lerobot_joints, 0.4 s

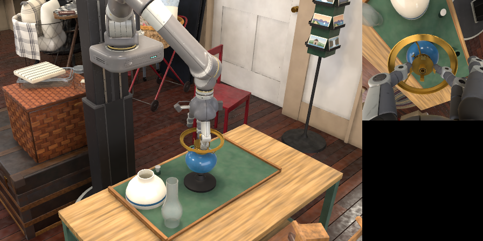R joints 35 52 40 93 -57 59 -140, 649 -67 203, 0 0 -100, -82 57 0, 50, tips 0 -38 175, 30 112 167, 0 36 177, -30 113 167. Torso joints 942. Camera 1496 -932 950, -65 59 -48, 66 75 2
{"j1.pos": 34.8, "j2.pos": 51.5, "j3.pos": 40.4, "j4.pos": 93.4, "j5.pos": -56.8, "j6.pos": 59.3, "j7.pos": -139.6, "grip.pos": 33, "thumb_x.pos": 0.0, "thumb_y.pos": -37.7, "thumb_z.pos": 175.2, "index_x.pos": 30.3, "index_y.pos": 112.2, "index_z.pos": 166.6, "middle_x.pos": 0.0, "middle_y.pos": 35.7, "middle_z.pos": 177.5, "ring_x.pos": -30.3, "ring_y.pos": 112.5, "ring_z.pos": 166.7, "t1.pos": 942.0}

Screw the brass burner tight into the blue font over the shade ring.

{"j1.pos": 30.3, "j2.pos": 49.0, "j3.pos": 33.5, "j4.pos": 93.3, "j5.pos": -48.8, "j6.pos": 56.3, "j7.pos": -95.1, "grip.pos": 23, "thumb_x.pos": 0.0, "thumb_y.pos": -11.2, "thumb_z.pos": 167.3, "index_x.pos": 30.3, "index_y.pos": 99.3, "index_z.pos": 174.5, "middle_x.pos": 0.0, "middle_y.pos": -5.0, "middle_z.pos": 162.6, "ring_x.pos": -30.3, "ring_y.pos": 102.0, "ring_z.pos": 173.1, "t1.pos": 940.6}
